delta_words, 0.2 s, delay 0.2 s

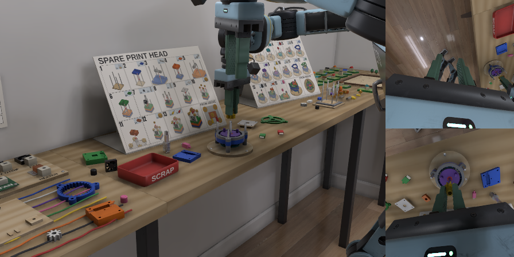R 111 309 1148, -1 100 0, -67 -1 -75, 13. L 80 129 764, 0 100 0, -31 0 95, 33. Base. Camera 429, 0 30 95, 100 0 0

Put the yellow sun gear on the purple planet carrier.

R left 1 down 8 close 13 L right 0 B500500500
